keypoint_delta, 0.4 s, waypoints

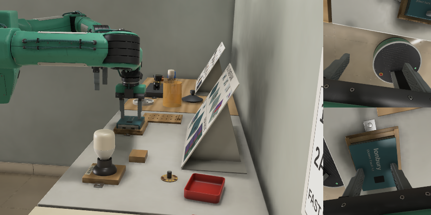R -110 405 1412, 1 100 0, 99 -1 -12, 55. L -245 312 1548, -1 100 1, -12 0 -99, 110. Camera 460, 1 25 97, 100 -2 0

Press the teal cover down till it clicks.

R500508500 L500500500500500500500500500
